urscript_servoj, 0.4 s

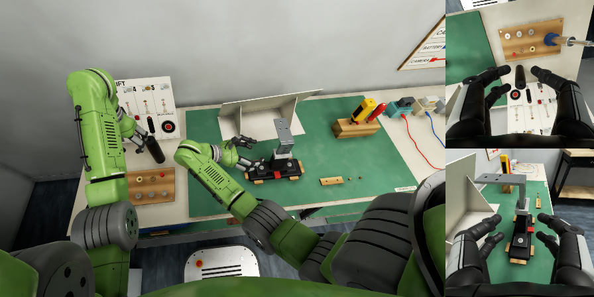R joints -38 -4 42 51 3 -155 -100, 454 -161 222, 15 -90 -40, -99 -16 0, 59, tips 18 -38 147, 18 37 147, -18 38 147, -18 -37 147. L joints 7 -20 87 49 112 155 6, 481 253 303, 0 2 -100, 17 99 2, 32, tips 18 25 145, 18 -23 145, -18 -23 145, -18 74 146. Torso joints 818. Base. Camera 99 -6 889, 50 -5 -86, -10 -99 0
servoj([-0.6646, -0.0633, 0.7275, 0.8848, 0.0595, -2.7098, -1.7467]) # right
rq_move(135) # right
set_thumb([0.018, -0.038, 0.147]) # right
set_index([0.018, 0.037, 0.147]) # right
set_middle([-0.018, 0.038, 0.147]) # right
set_ring([-0.018, -0.037, 0.147]) # right
servoj([0.1225, -0.3506, 1.5177, 0.8577, 1.9572, 2.7128, 0.1108]) # left
rq_move(190) # left
set_thumb([0.018, 0.025, 0.145]) # left
set_index([0.018, -0.023, 0.145]) # left
set_middle([-0.018, -0.023, 0.145]) # left
set_ring([-0.018, 0.074, 0.146]) # left
set_torso([0.818])
set_base([0.000, 0.000, 0.0000])

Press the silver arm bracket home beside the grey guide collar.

servoj([-0.6692, -0.0751, 0.7803, 0.8914, 0.1852, -2.7448, -1.7077]) # right
set_index([0.018, 0.038, 0.147]) # right
set_ring([-0.018, -0.038, 0.147]) # right
servoj([0.1224, -0.3514, 1.5175, 0.8591, 1.9575, 2.7124, 0.1113]) # left
rq_move(189) # left
set_thumb([0.018, 0.026, 0.145]) # left
set_ring([-0.018, 0.073, 0.146]) # left
set_base([0.000, 0.000, 0.0003])
